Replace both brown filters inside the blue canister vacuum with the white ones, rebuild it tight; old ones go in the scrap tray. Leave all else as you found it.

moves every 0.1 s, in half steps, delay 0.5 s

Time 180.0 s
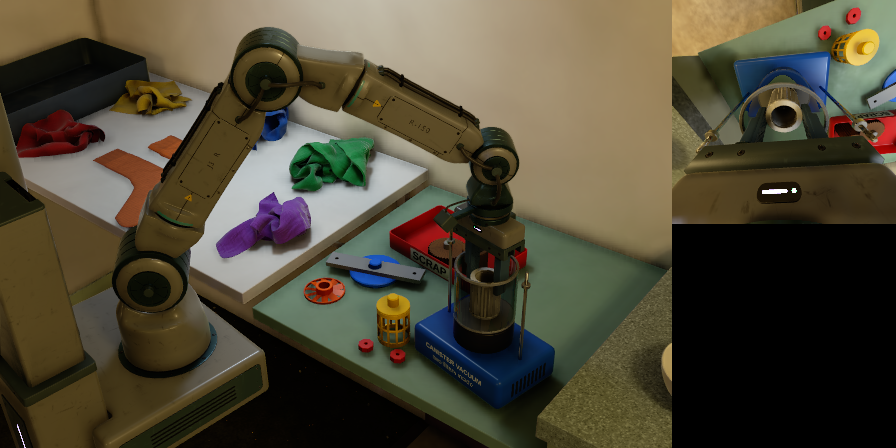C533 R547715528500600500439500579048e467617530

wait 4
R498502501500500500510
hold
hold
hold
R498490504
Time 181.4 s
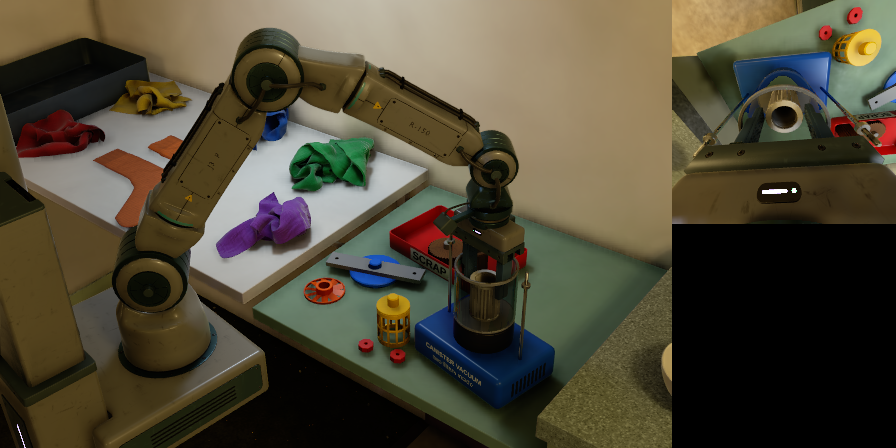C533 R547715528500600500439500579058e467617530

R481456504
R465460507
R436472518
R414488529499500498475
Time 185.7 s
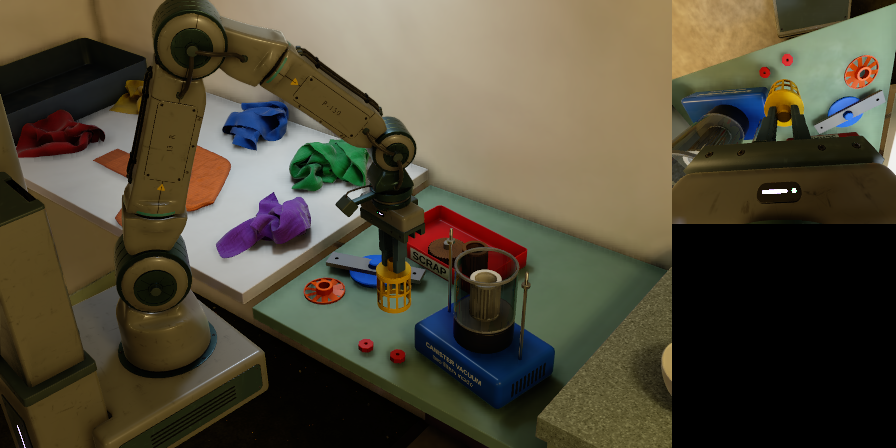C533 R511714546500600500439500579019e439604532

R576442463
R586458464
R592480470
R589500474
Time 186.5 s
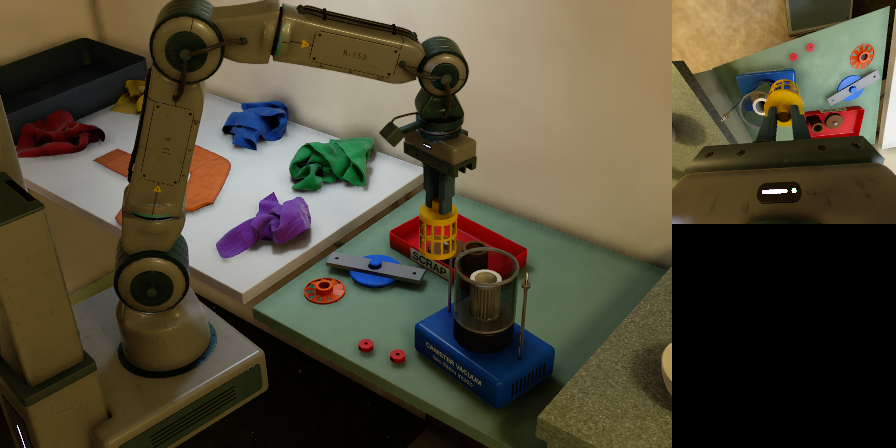C533 R531680532500600500439500579019e443605530

R499542503
R497530502
R498516504
hold
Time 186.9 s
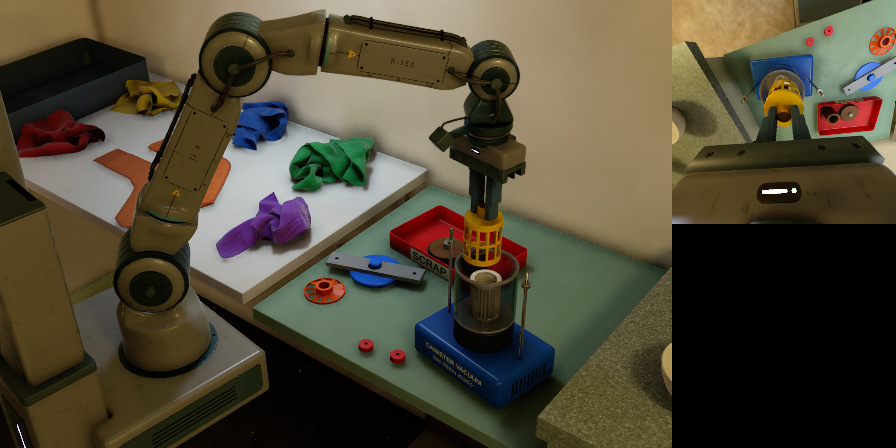C533 R546682528499600500439500579019e457611530

R498502501
hold
R498502501
R497504502
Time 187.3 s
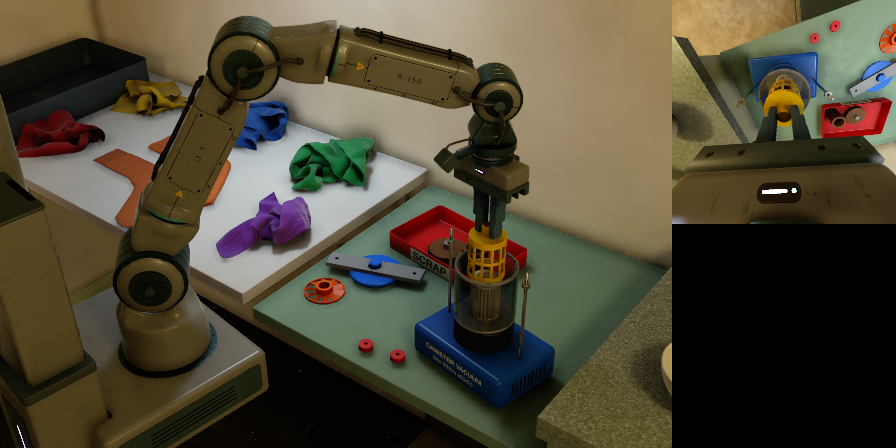C533 R547690528500600499439500579019e459612531

R498508504
R499512503
R499514503
R498512501
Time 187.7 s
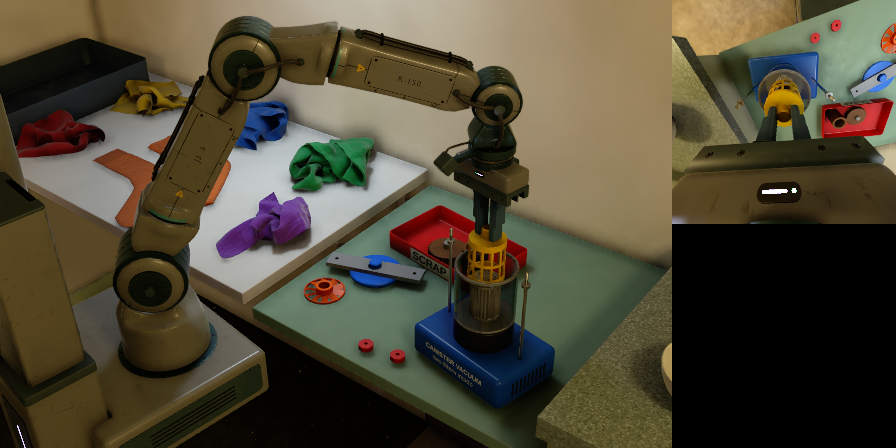C533 R547690528500600499439500579019e460613531

R497512502
R497512502
R498514501
R498512501
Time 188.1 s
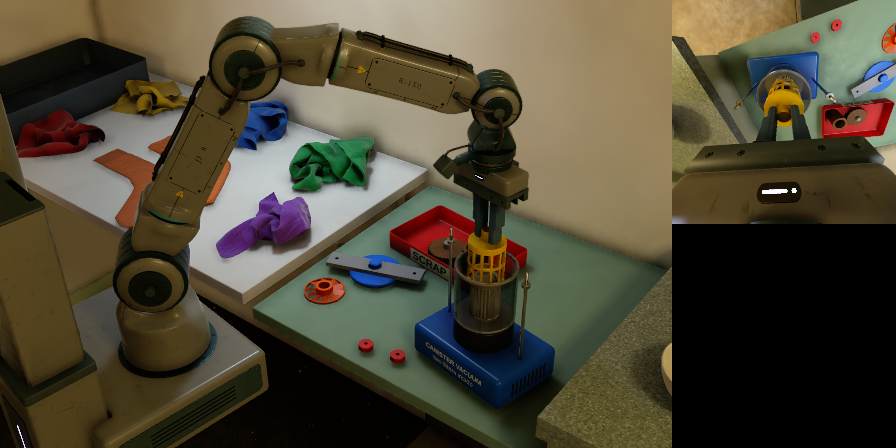C533 R547692528500600499439500579019e460613531

R498512501
R499512503
R499514503
R498514501
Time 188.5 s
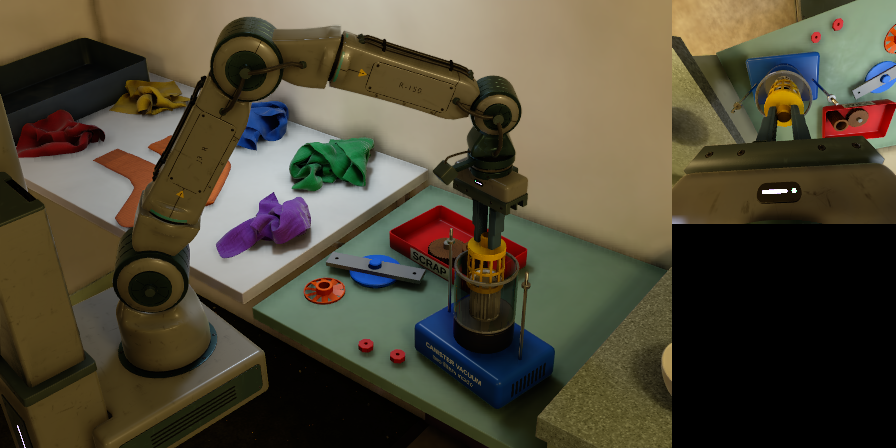C533 R547694528500600499439500579019e460613531

R497512502
R498512501
R498512501
R498514501
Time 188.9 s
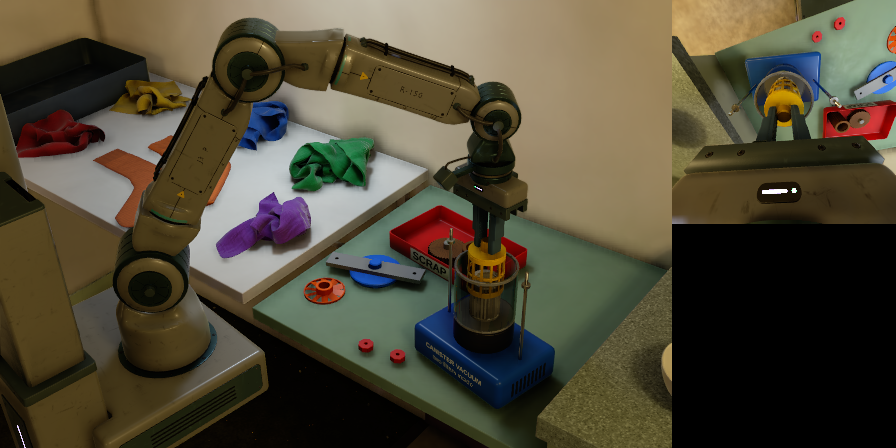C533 R547697528500600499439500579019e461613531

R497512502
R499512503
R499512503
R498512501
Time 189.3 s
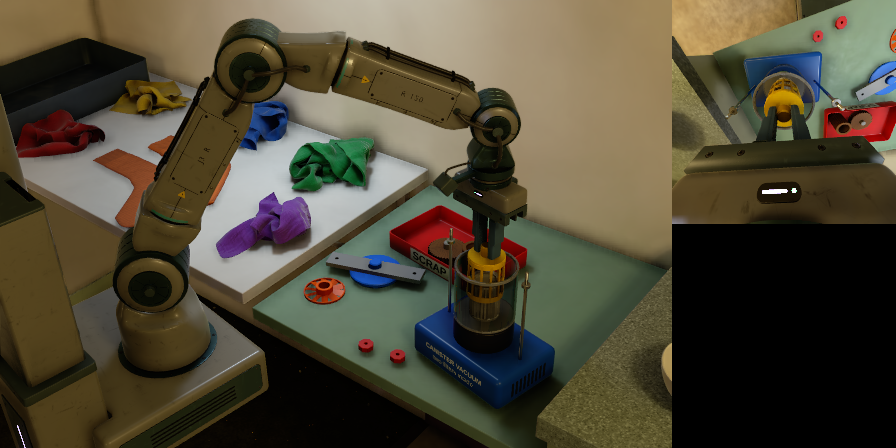C533 R547699528500600499439500579019e461614531

R497512502
R498512501
R499512503
R498512501
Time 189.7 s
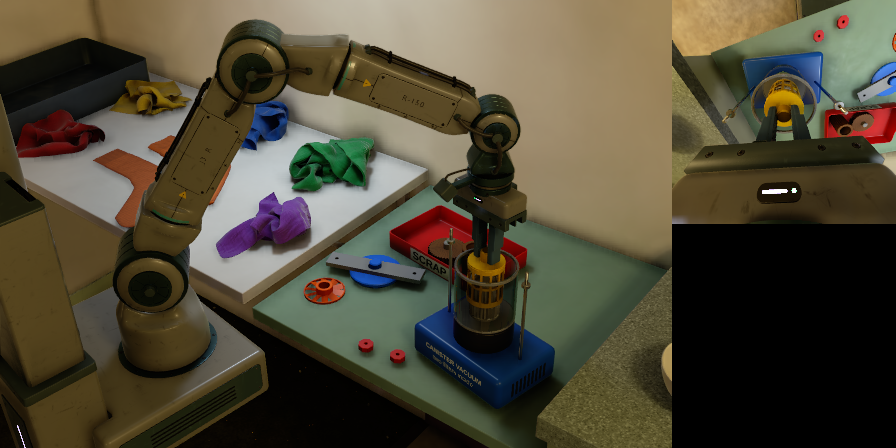C533 R547702528500600499439500579019e462614531

R497514502
R498514501
R499512503
R498512501
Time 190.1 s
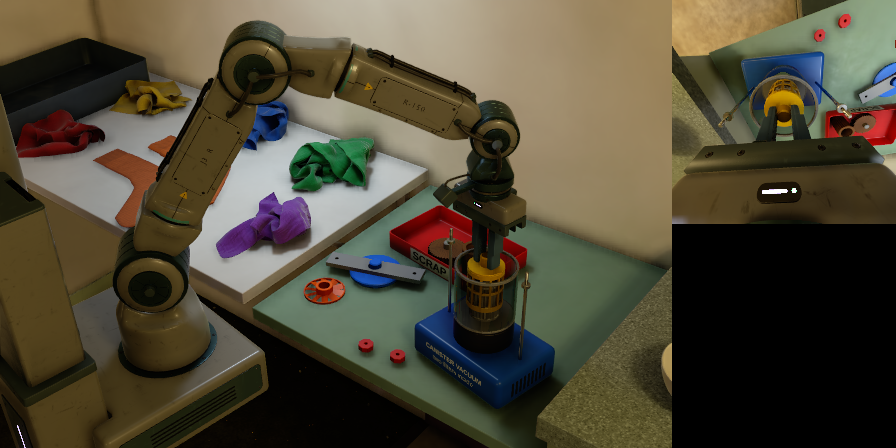C533 R547704528500600499439500579019e463614531

R498512501
R498512501
R498512501
R497508502
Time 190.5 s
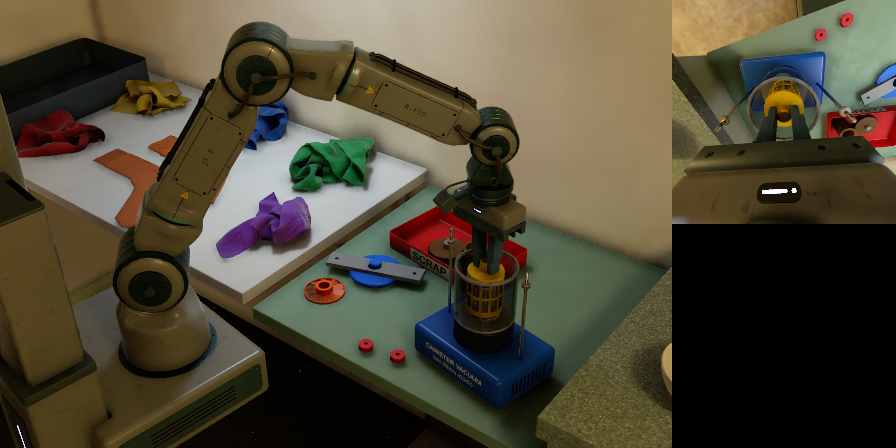C533 R547706528500600499439500579019e464615531

hold
hold
hold
hold
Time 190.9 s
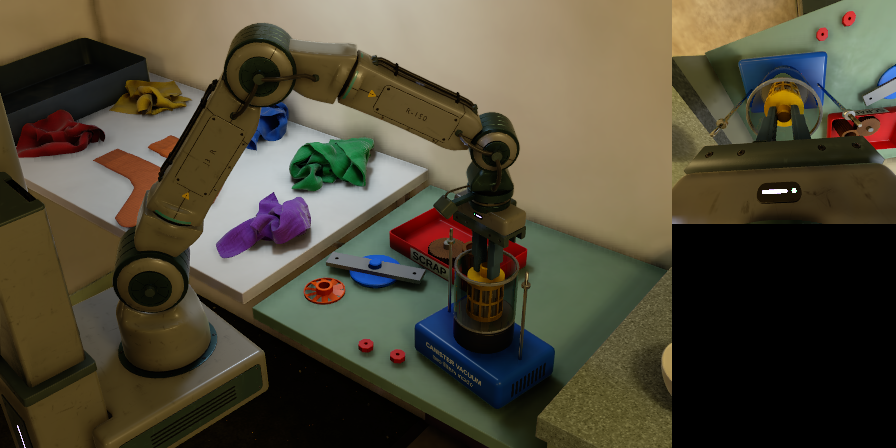C533 R547709528500600499439500579019e464615531

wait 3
R499502503500500500514
hold
hold
R498500501
hold
hold
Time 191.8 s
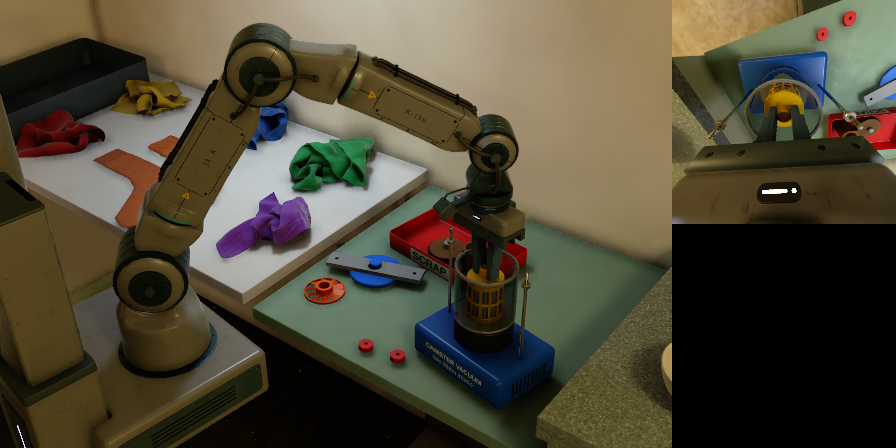C533 R547709528500600499439501579019e464615531

R498494501
R498484501
R497474502
R495468503
R481464504
R461464509500502500500
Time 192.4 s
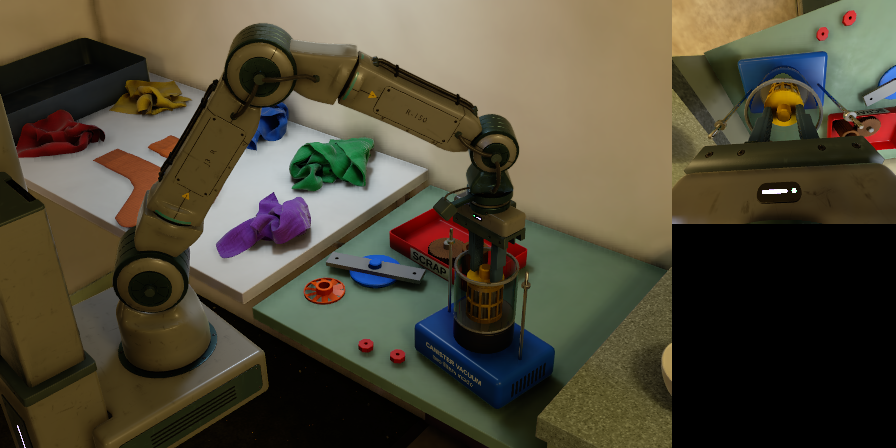C533 R547709528500600500439500579033e465616531

R433474524500504500500
R413492541500508500513
R406510553500512500500
R406524557501514502500
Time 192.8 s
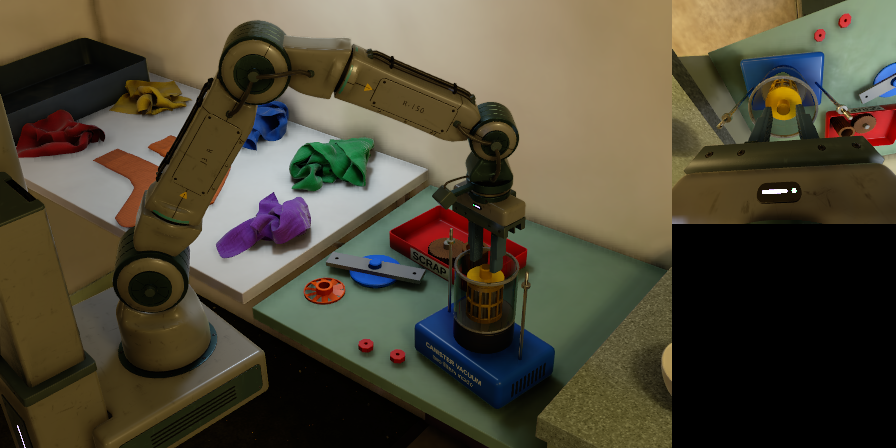C533 R547703528500600500439500579033e463614531

R412536560501514502500
R417544564500512500500
R421548567500512500500
R423550566500514500500
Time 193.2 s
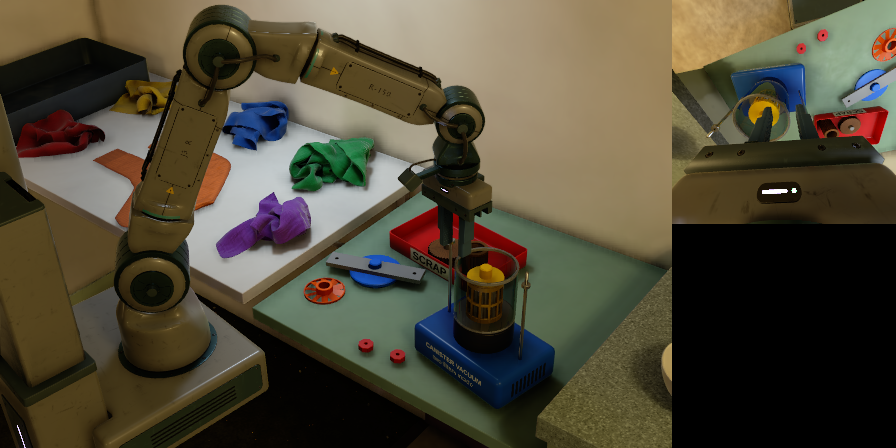C533 R533699534500600500443501582045e451608532

R426556566501514502500
R429558569501514502500
R432562569500514500500
R434564568500514500500
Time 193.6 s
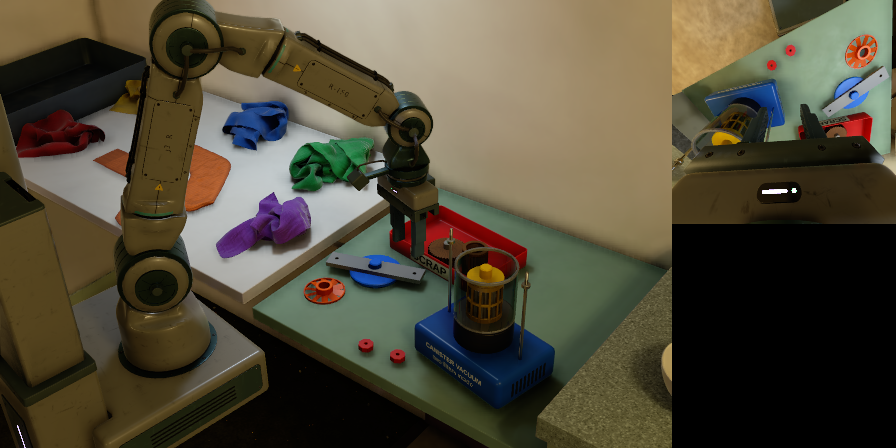C533 R515707546500600500451500587046e439604533

R435566567500512500500
R437568566501512502500
R442574566500512500500
R445576564502512499500
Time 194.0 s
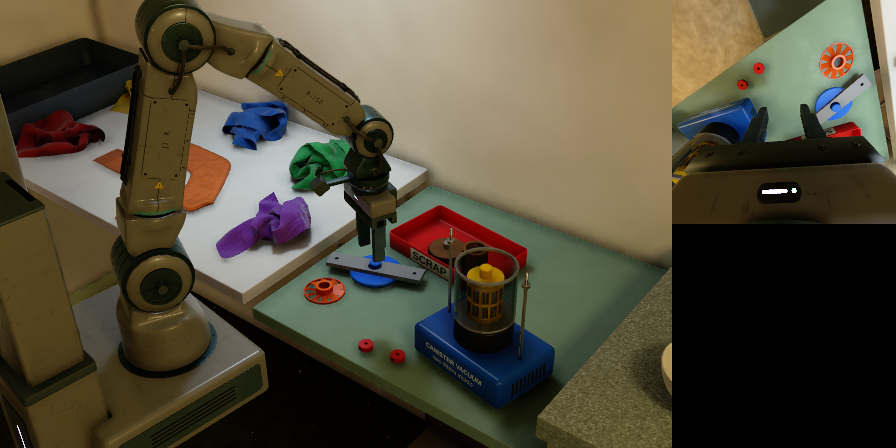C533 R500718559500600500460500592046e435604535

R453572554502508499500
R464564541501506502500
R480552524
R493540511
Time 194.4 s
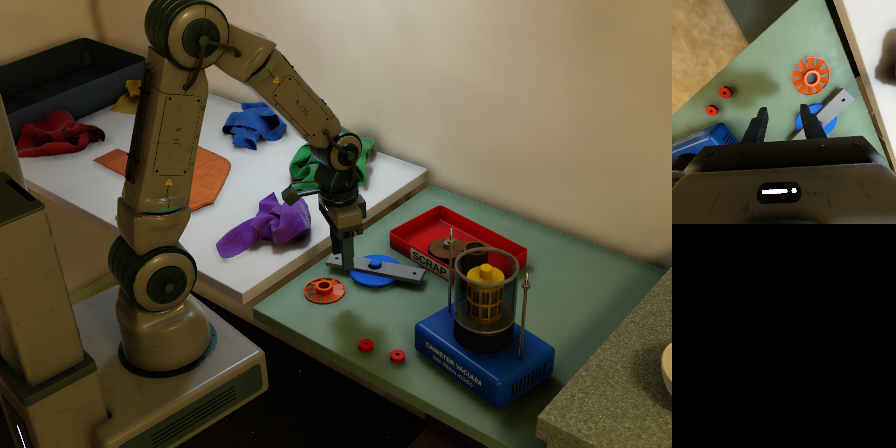C533 R487732573500600500469500595046e438605542

R498522504
R498508501
hold
hold
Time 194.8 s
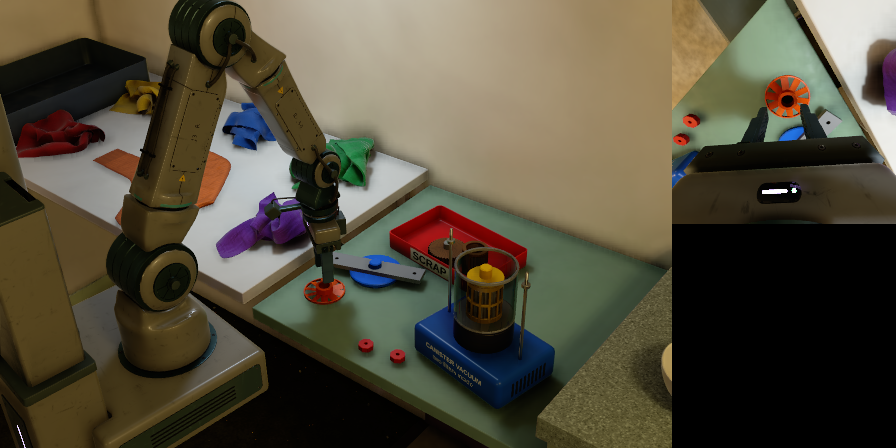C533 R479746582500600500474500597046e444610554

R498514501
R498526501
R499530503
R501524502
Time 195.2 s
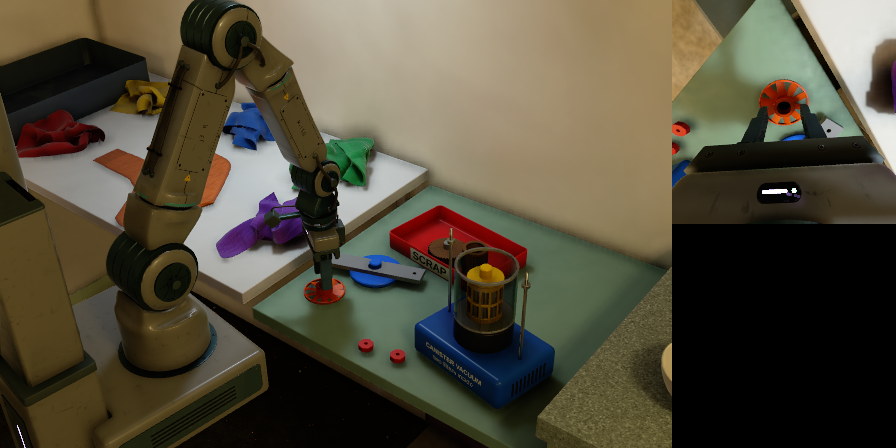C533 R478749583500600500474500597046e448613558

hold
R498506501
hold
R498502501500500500481
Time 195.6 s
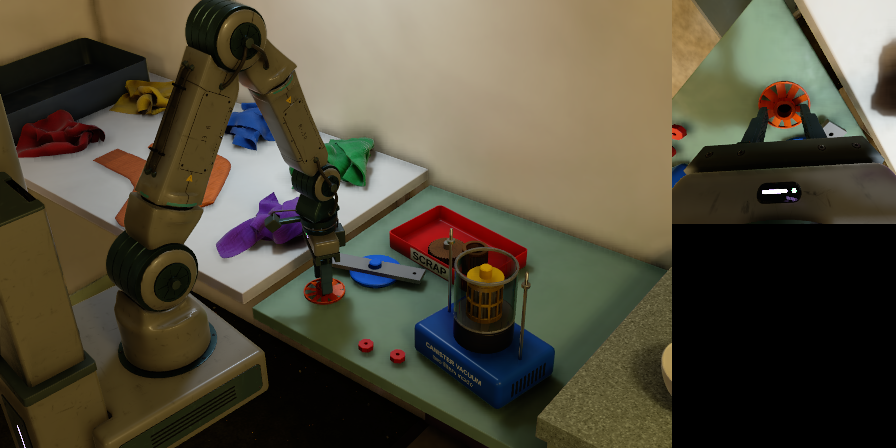C533 R478752583499600500474500597046e449614559

hold
hold
hold
hold
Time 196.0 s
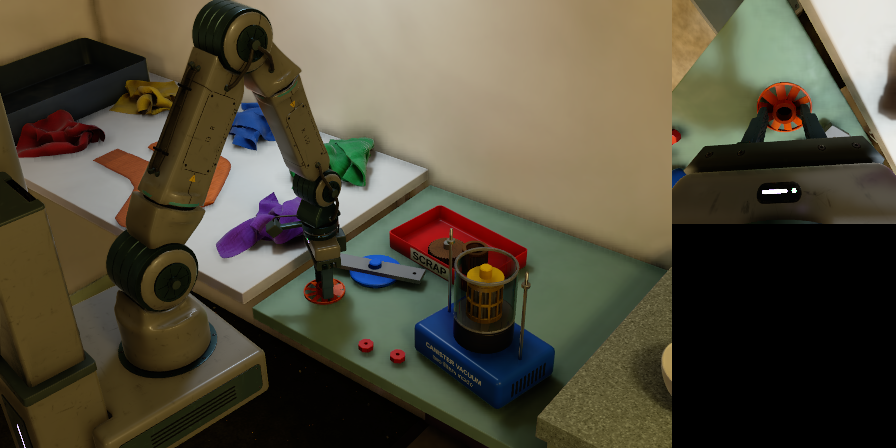C533 R479754583500600500474500597046e451615561

hold
R501484497
R505464490
R515444470
R525432452
R534426440499500498500
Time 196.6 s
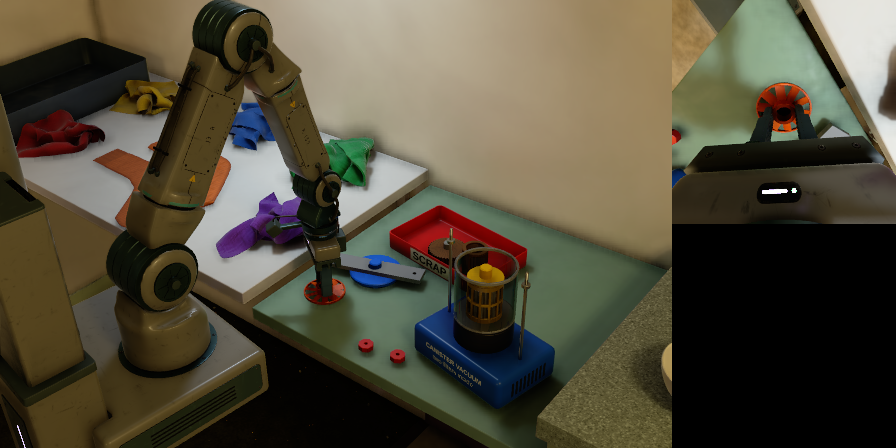C533 R479754583499600500474500597030e451615561

R541424436
R546426433
R549428430
R551430429
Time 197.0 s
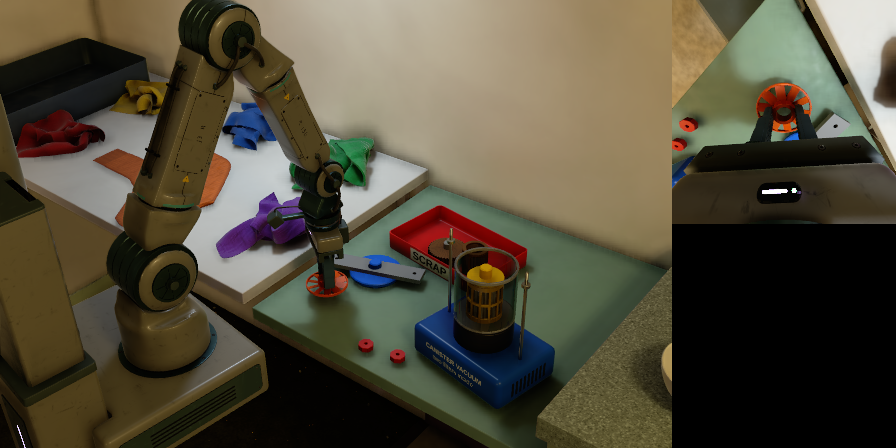C533 R480748580500600500474500597030e447611555

R553432433
R558434434
R561436435
R564436436
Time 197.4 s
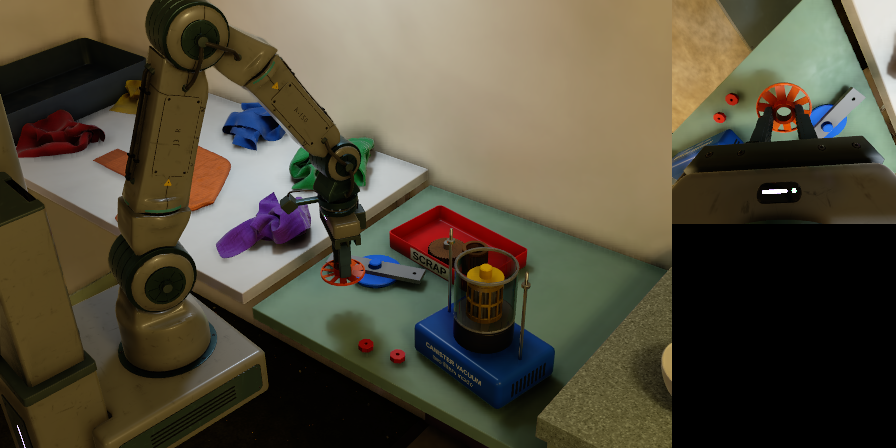C533 R488732567500600500474500597030e438605541

R567440436
R573444439
R578448443
R584452449
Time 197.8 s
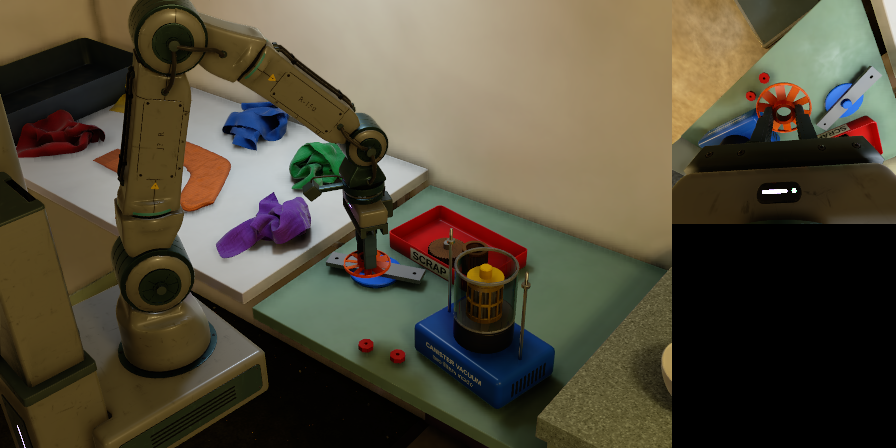C533 R500717553500600500474500596030e433603533

R589460453
R597474463
R599488475
R587510489
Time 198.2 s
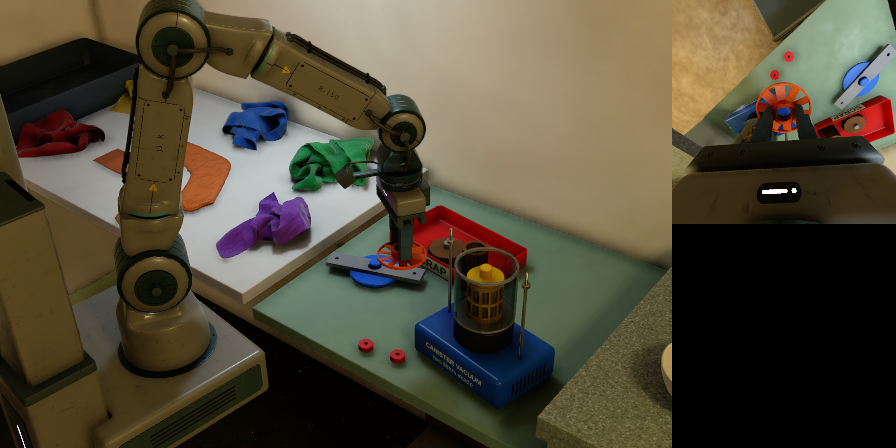C533 R514704539500600501474499597030e436603531

R566528500
R535536504
R511532503
R499520503
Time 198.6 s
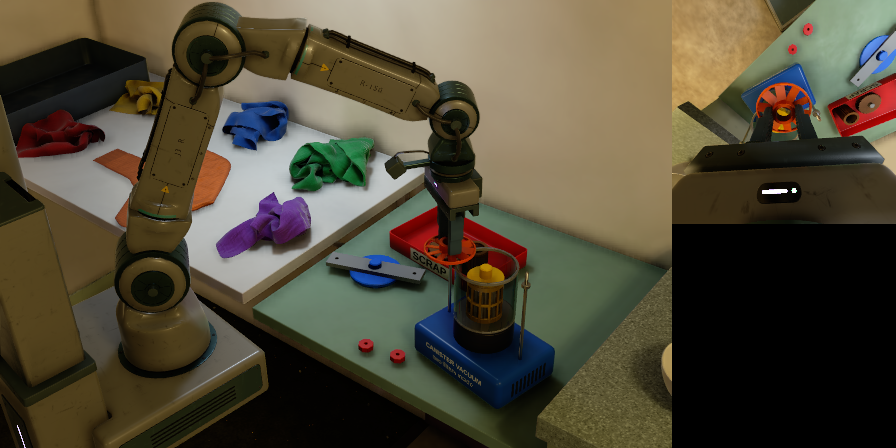C533 R535695528500600500474500597030e448607531

R497508502
hold
hold
hold
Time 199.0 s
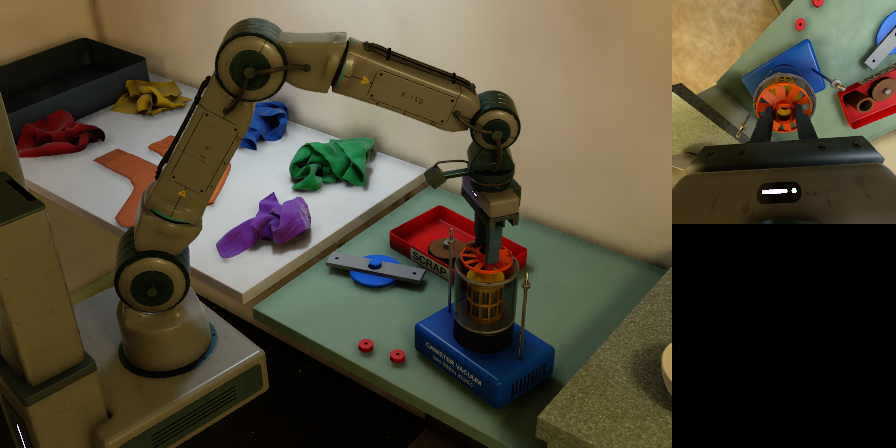C533 R547700528500600500474500597030e461614532

hold
R499504503
R499508503
R497510502
R497510502
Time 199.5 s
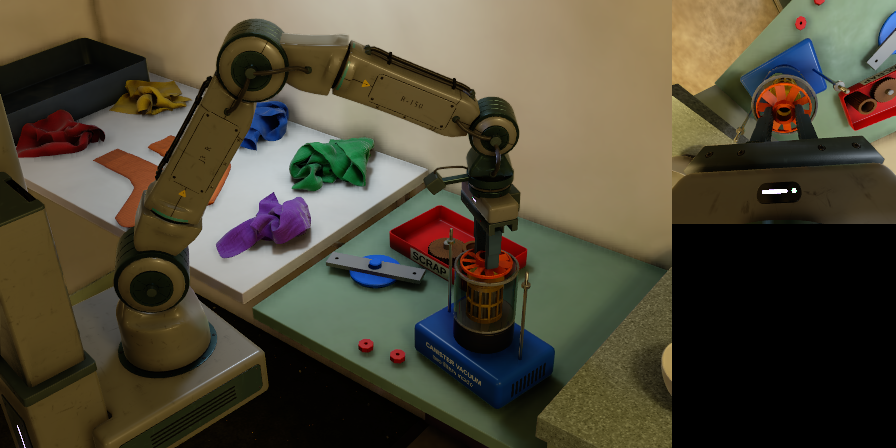C533 R547702528500600500474500597030e462614532

R498510501
R499512503
R498512501
R498512501
R498512501
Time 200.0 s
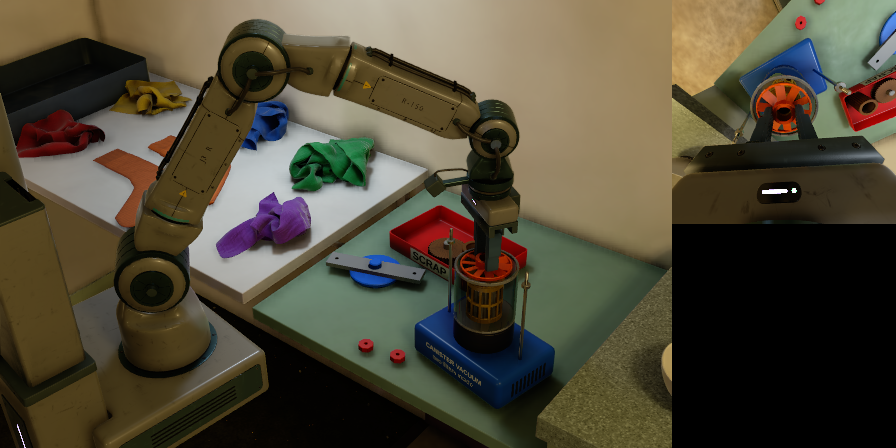C533 R547703528500600500474500597030e462614532

R499512503
R498510504
R497510502
R498510501
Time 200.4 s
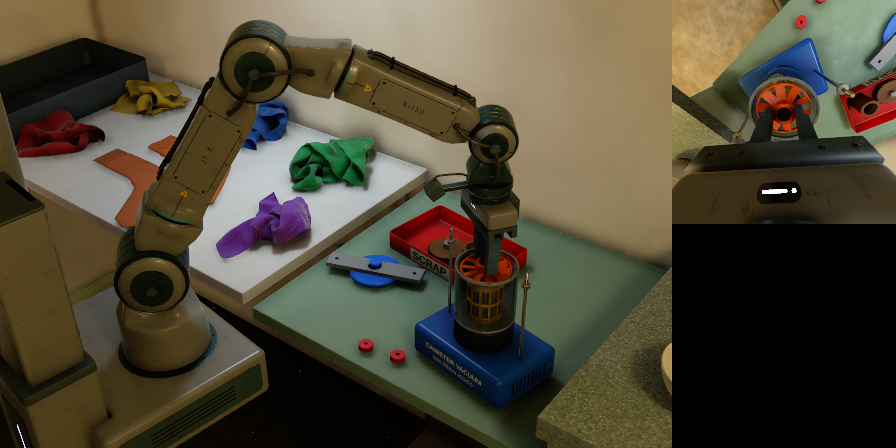C533 R547705528500600500474500597030e463615533

hold
hold
hold
hold
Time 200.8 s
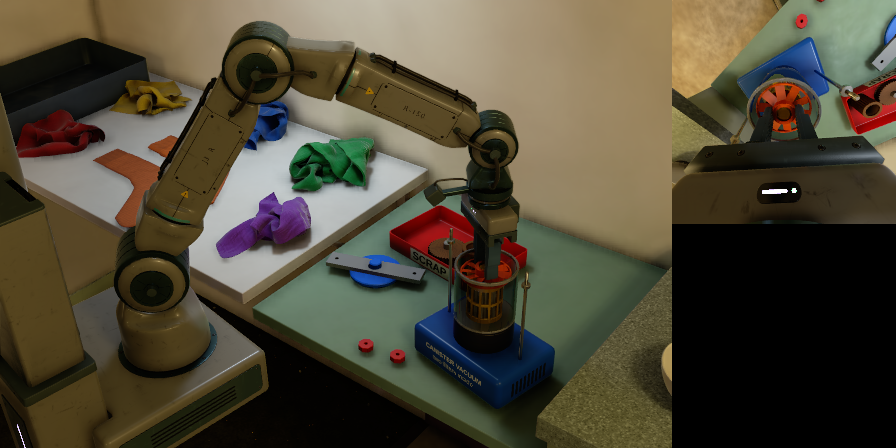C533 R547707528500600500474500597030e464615533

hold
hold
hold
hold
R498502501500500500516
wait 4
R499500503
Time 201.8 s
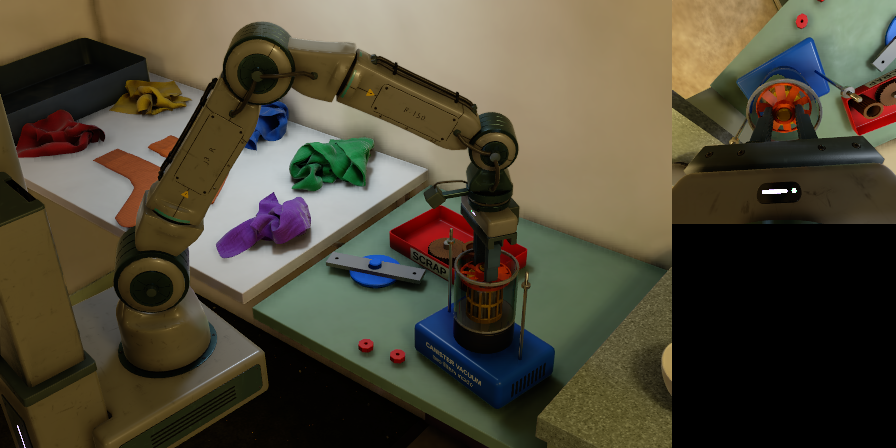C533 R547708528500600500474500597030e464615533

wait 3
R498496501
R498490501
R498482501
R498476504
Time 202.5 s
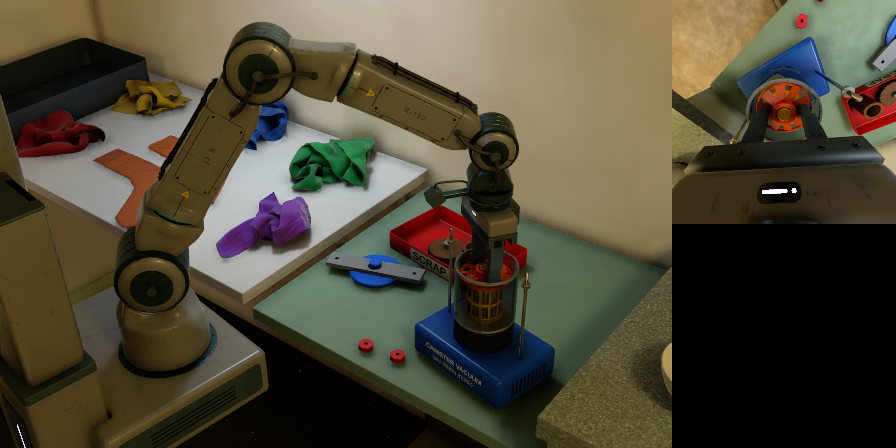C533 R547708528500600500474500597046e464615533

R496468521
R494466541500496500500
R485474572500486500500
R476488596500476500493
R465506608500470500500
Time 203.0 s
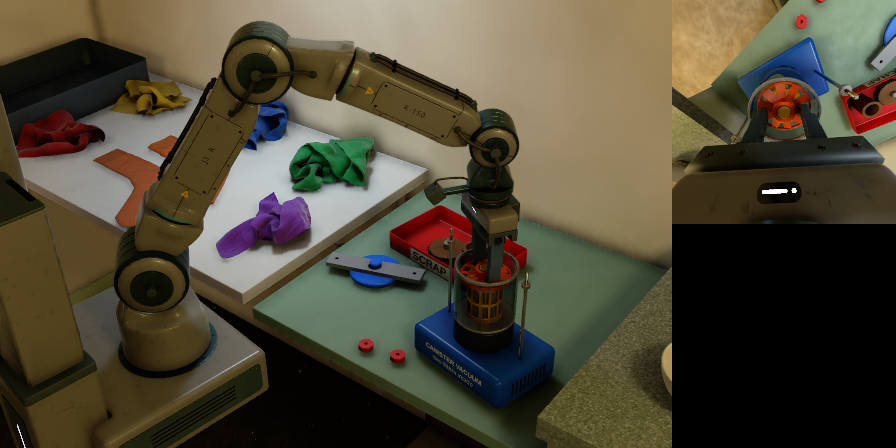C533 R547706528500600500474500597046e463615533

R458522608500466500500
R452534602499464498500
R446544596500464500500
R443550591500464500500
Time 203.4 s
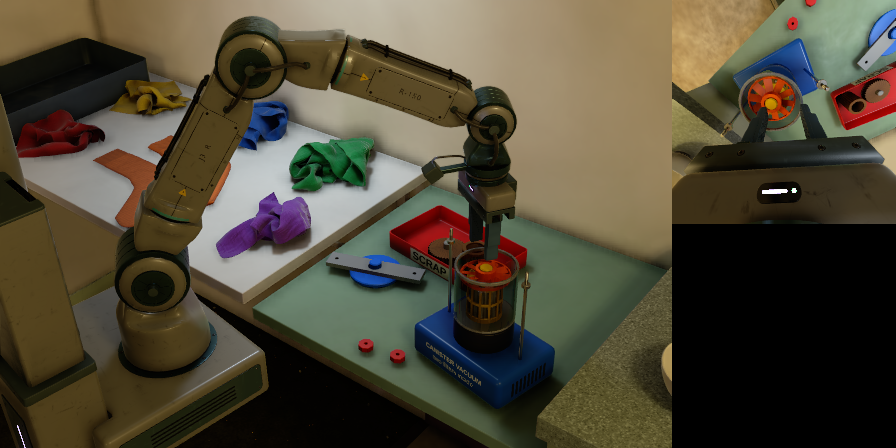C533 R546700533500600500472500596046e461613535

R441554585500466500500
R439560581500464500500
R437564578500464500500
R436568572500464500500
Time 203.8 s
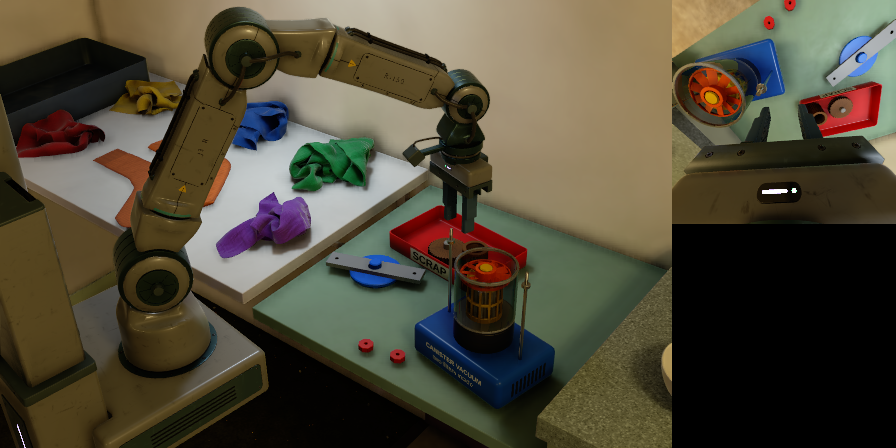C533 R538703557500600500449500586039e456612540

R435572567500466500500
R435576563500466500500
R437578559500468500500
R446578549500476500500
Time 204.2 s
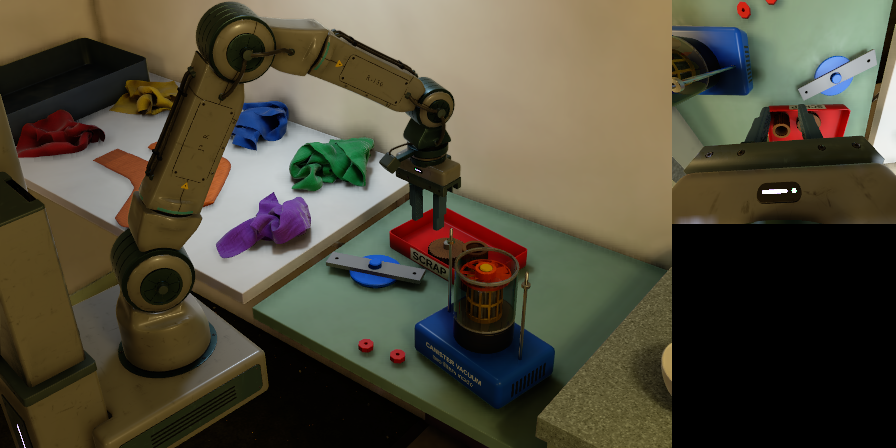C533 R528712572500600500431500572039e454612545

R457572538500484500500
R473558521
R488542507
R497524502
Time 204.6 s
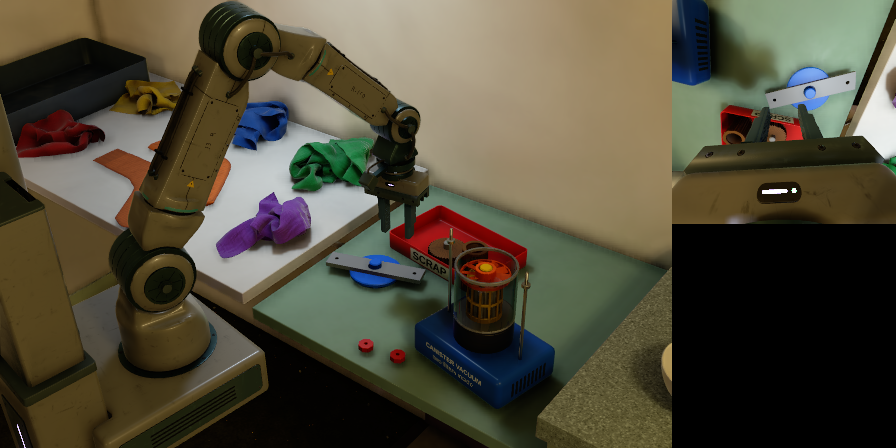C533 R513728588500600500413500550039e455614551

hold
hold
hold
R500512500
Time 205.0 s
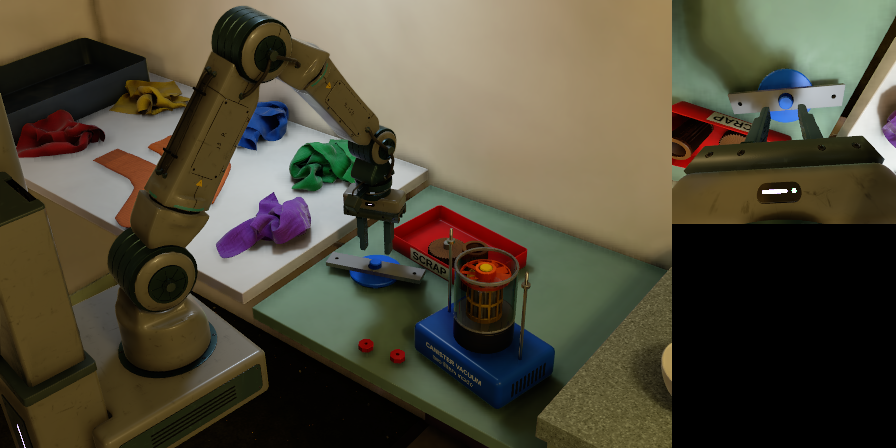C533 R504742596500600499408500538039e459618559

R500524500
R500528500
R499522503
R499512503
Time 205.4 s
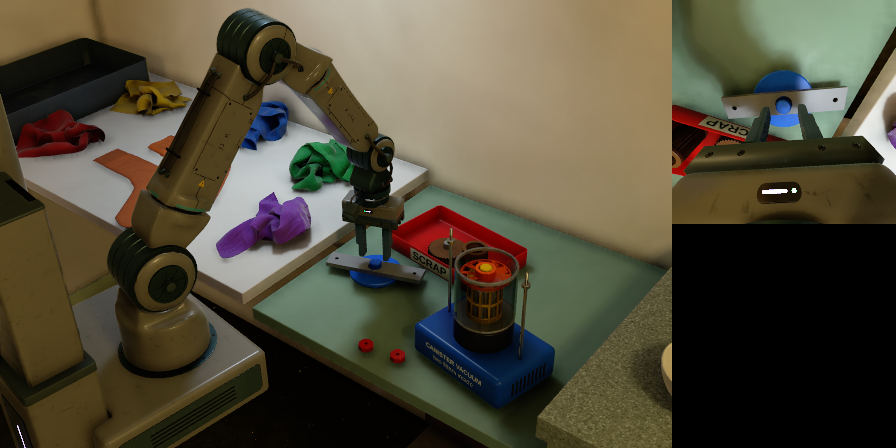C533 R504745596500600500408500538039e460620560

hold
hold
R498502501500500500477
hold
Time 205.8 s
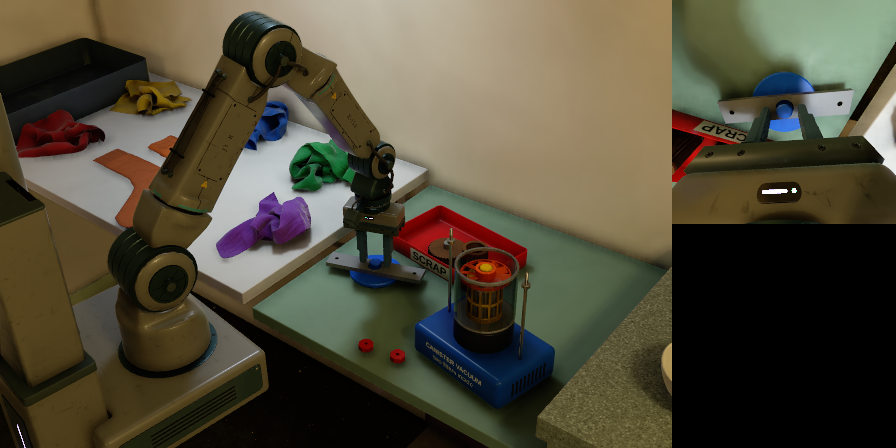C533 R504749596500600500408500538039e462621561

hold
hold
hold
hold
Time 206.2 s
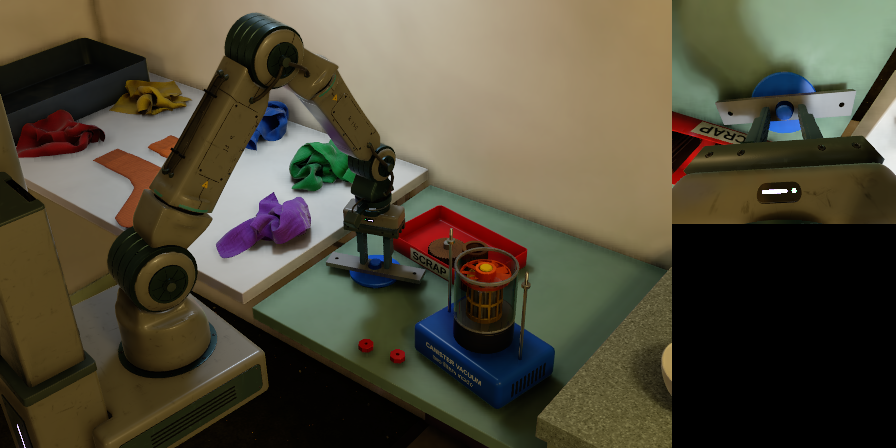C533 R504750596500600500408500538038e462622562

hold
hold
R498504501
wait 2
R502484499
R507462496
R517434490500504500500
R528414481500506500500
R535404472500512500500
R539402464500516500500
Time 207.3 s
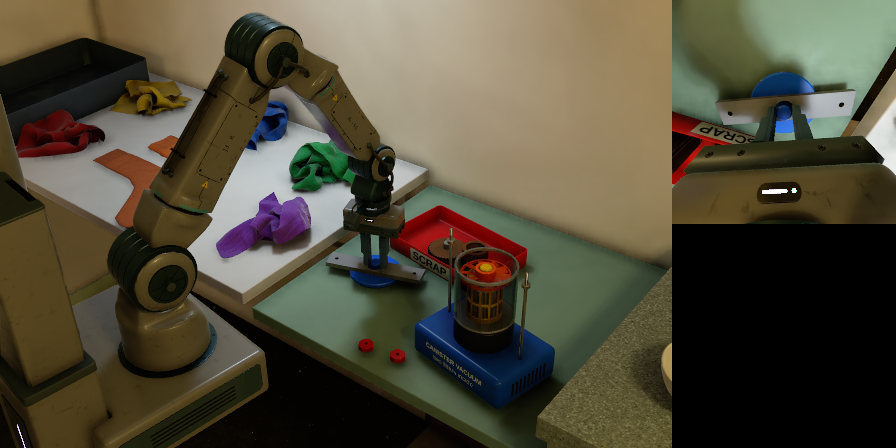C533 R504750596500600500408500538023e462622562

R541404459500518500500
R542406458500516500500
R544408452500516500500
R544412450500518500500
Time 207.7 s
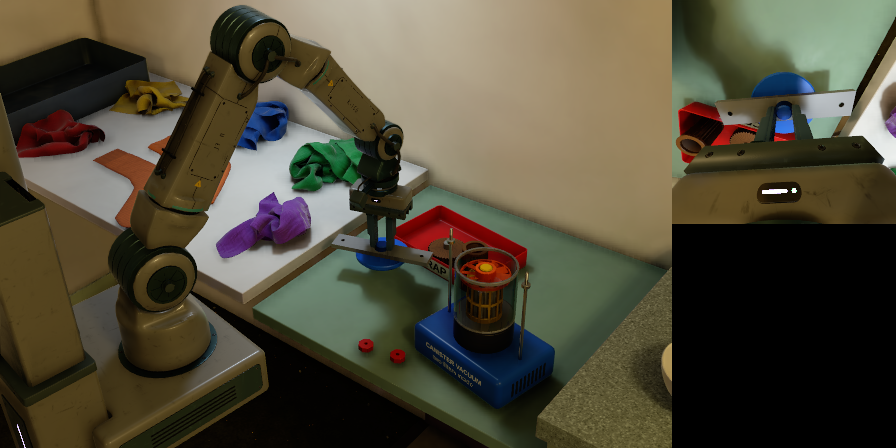C533 R509735593500600500409500541023e458617556

R545416443500518500500
R546420437499518498500
R547426432497518499500
R547432427498518501500
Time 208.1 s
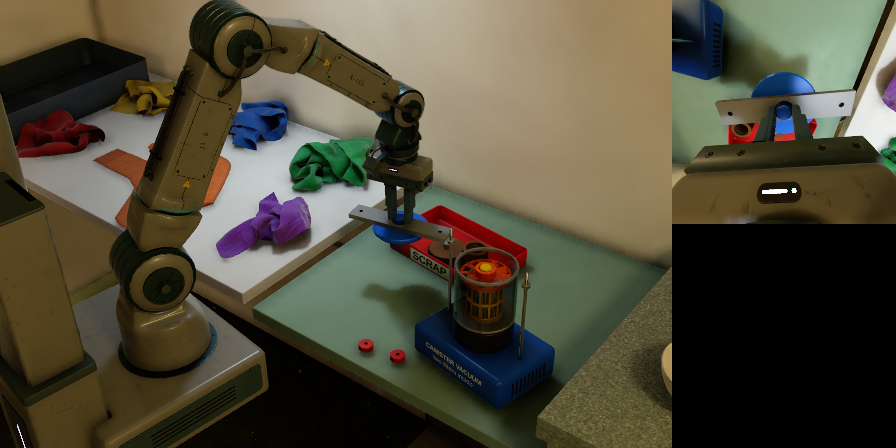C533 R517715584500600500415500552023e452611547

R548440422500516500500
R549448414500516500500
R545462408500518500500
R544478403500518500500
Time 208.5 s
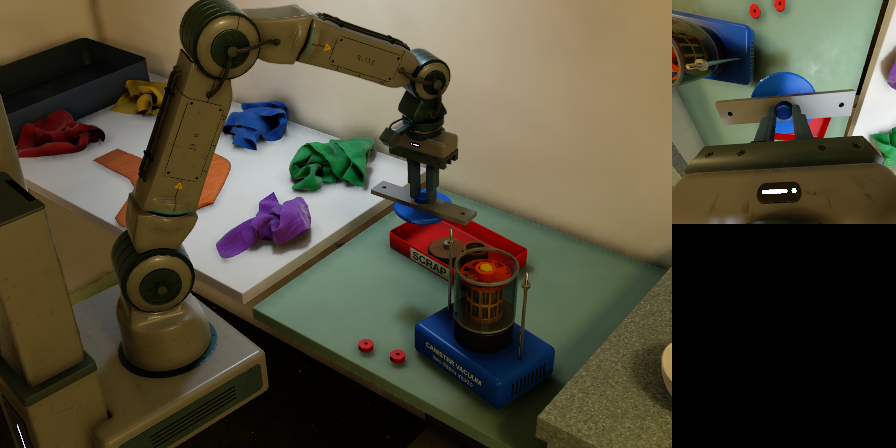C533 R527698572500600500422500563023e449609542

R539496399499516498500
R536512401499514498500
R526530419500510500500
R518540440
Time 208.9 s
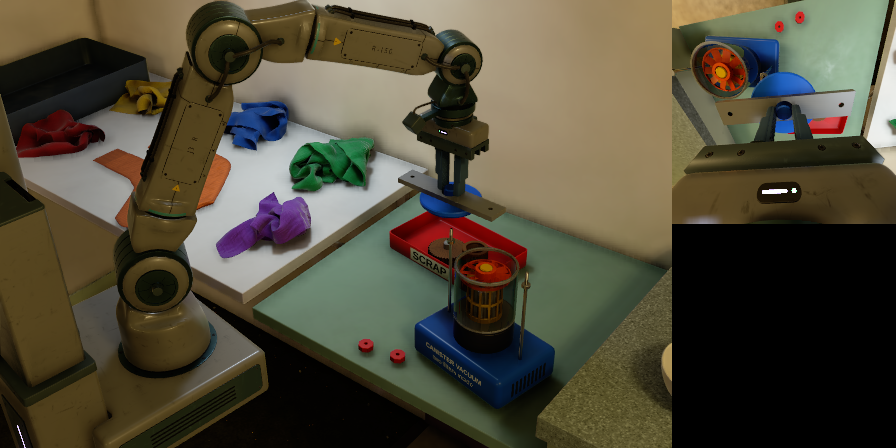C533 R537686555500600500430499571023e451609537

R506538468
R501532490
R498518501
hold
